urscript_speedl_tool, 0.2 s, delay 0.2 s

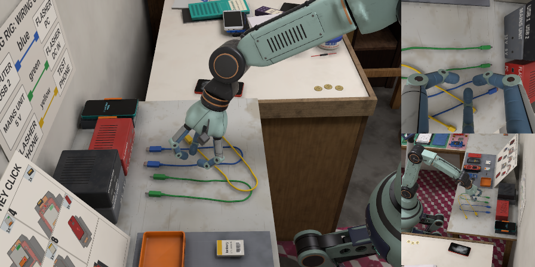R -57 674 658, -38 91 -15, -75 -20 64, 25, tips 0 -26 133, 15 9 133, -15 9 133. Camera 1535, -3 67 74, 100 5 0

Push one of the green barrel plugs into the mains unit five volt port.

speedl(in_tool([0.101, -0.034, 0.070, -0.38, -0.04, 0.71]), a=5)
rq_move(224)
set_thumb([0.000, 0.012, 0.000])
set_index([0.000, 0.000, 0.000])
set_middle([0.000, 0.000, 0.000])
